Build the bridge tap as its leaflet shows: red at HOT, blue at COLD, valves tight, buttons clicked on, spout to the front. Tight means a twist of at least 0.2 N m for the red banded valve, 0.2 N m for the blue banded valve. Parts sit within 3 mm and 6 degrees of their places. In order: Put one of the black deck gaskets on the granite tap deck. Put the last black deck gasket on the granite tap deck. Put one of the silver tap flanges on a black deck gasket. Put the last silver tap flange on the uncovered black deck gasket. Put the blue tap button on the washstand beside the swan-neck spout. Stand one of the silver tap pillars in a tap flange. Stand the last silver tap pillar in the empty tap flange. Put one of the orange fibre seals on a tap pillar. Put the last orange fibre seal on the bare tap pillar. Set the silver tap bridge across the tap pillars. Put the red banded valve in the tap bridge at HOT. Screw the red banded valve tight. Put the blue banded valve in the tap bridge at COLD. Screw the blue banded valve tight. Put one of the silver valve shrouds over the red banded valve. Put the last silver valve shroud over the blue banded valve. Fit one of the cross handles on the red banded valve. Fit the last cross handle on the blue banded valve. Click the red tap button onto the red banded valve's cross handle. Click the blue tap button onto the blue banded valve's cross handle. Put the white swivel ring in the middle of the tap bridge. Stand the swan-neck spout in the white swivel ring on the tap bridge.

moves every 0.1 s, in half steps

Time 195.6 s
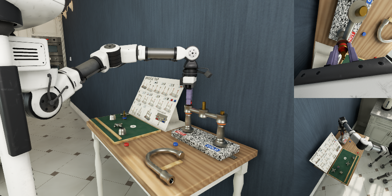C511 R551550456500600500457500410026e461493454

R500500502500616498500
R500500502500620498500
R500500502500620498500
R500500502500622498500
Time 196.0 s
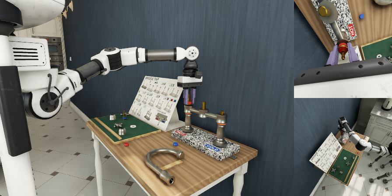C511 R551550456500600499405500469026e461496455

R501500504500622498500
R503500504500622498500
R503500504500620498500
R503500504499620496500
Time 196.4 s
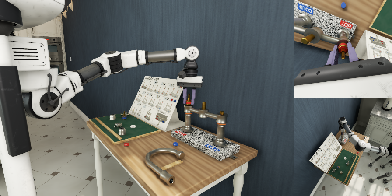C511 R551550456499600500413500550026e461500457

R503500504499622496500
R503500504499622496500
R503500504500622498500
R502500502500620498500
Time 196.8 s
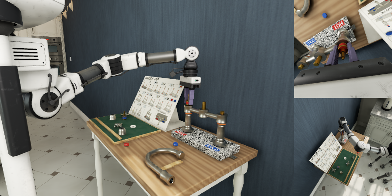C511 R551550456499600500479500598026e461503457

R502500502498620498500
R502500502498622498500
R502500502498622498500
R502500502498622498500
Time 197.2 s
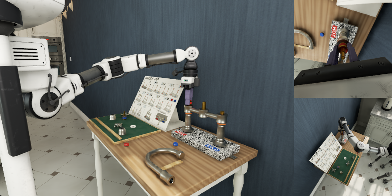C511 R551550456500600500559500581026e462505458

R502500502498620498500
R502500500498620498500
R502500500498622498500
R502500500498622498500
